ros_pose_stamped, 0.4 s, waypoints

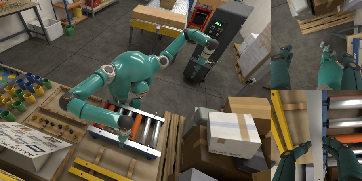R 449 -281 161, -3 3 -100, -70 72 4, 23, tips 0 -20 145, 12 20 146, -12 20 146. L 253 418 337, 0 0 -100, 45 -89 0, 126, tips 0 75 145, 12 -74 147, -12 -74 147. Base. Camera 698 -438 930, -55 39 -73, 46 88 12
right_pose: {position: {x: 0.4493, y: -0.2813, z: 0.1607}, orientation: {x: 0.375, y: -0.927, z: -0.018, w: 0.008}}
right_gripper: {position: 0.0235}
right_thumb: {thumb_x: 0.0000, thumb_y: -0.0205, thumb_z: 0.1447}
right_index: {index_x: 0.0115, index_y: 0.0201, index_z: 0.1461}
right_middle: {middle_x: -0.0115, middle_y: 0.0201, middle_z: 0.1464}
left_pose: {position: {x: 0.2533, y: 0.4179, z: 0.3372}, orientation: {x: 0.973, y: 0.230, z: 0.000, w: 0.001}}
left_gripper: {position: 0.1261}
left_thumb: {thumb_x: 0.0000, thumb_y: 0.0751, thumb_z: 0.1454}
left_index: {index_x: 0.0115, index_y: -0.0741, index_z: 0.1465}
left_middle: {middle_x: -0.0115, middle_y: -0.0741, middle_z: 0.1465}
base: {forward: 0.0000, left: 0.0000, turn_left: 0.000}

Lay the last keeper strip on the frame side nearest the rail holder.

right_pose: {position: {x: 0.4294, y: -0.2603, z: 0.1529}, orientation: {x: 0.376, y: -0.927, z: -0.017, w: 0.004}}
right_gripper: {position: 0.0085}
right_thumb: {thumb_x: 0.0000, thumb_y: 0.0090, thumb_z: 0.1300}
right_index: {index_x: 0.0115, index_y: -0.0039, index_z: 0.1362}
right_middle: {middle_x: -0.0115, middle_y: -0.0048, middle_z: 0.1355}
left_pose: {position: {x: 0.2532, y: 0.4180, z: 0.3371}, orientation: {x: 0.973, y: 0.230, z: 0.000, w: 0.001}}
base: {forward: 0.0001, left: 0.0000, turn_left: 0.000}
